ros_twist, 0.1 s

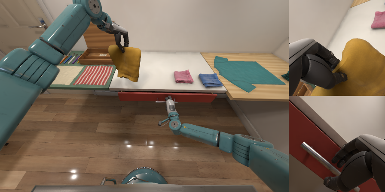R 595 -169 37, 71 -2 -71, 71 -2 71, 34, tips 15 22 125, 21 71 126, 4 72 125. L 707 112 383, 5 -4 -100, -82 57 -7, 3, tips 18 -38 124, 22 -57 126, 5 -56 125. Base. Head 0 50. Camera 172 0 624, 64 0 -77, 0 -100 0

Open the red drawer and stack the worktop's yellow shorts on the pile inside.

right_twist: {linear: {x: 0.016, y: 0.000, z: -0.021}, angular: {x: 0.00, y: 0.00, z: 0.00}}
right_gripper: {position: 0.034}
right_thumb: {thumb_x: 0.000, thumb_y: 0.000, thumb_z: 0.000}
right_index: {index_x: 0.000, index_y: 0.000, index_z: 0.000}
right_middle: {middle_x: 0.000, middle_y: 0.000, middle_z: 0.000}
left_twist: {linear: {x: 0.000, y: 0.000, z: 0.000}, angular: {x: 0.00, y: 0.00, z: 0.00}}
left_gripper: {position: 0.000}
left_thumb: {thumb_x: 0.000, thumb_y: 0.000, thumb_z: 0.000}
left_index: {index_x: 0.000, index_y: 0.000, index_z: 0.000}
left_middle: {middle_x: 0.000, middle_y: 0.000, middle_z: 0.000}
cmd_vel: {linear: {x: 0.000, y: 0.000}, angular: {z: 0.00}}
head: {pan: 0.00, tilt: 0.00}
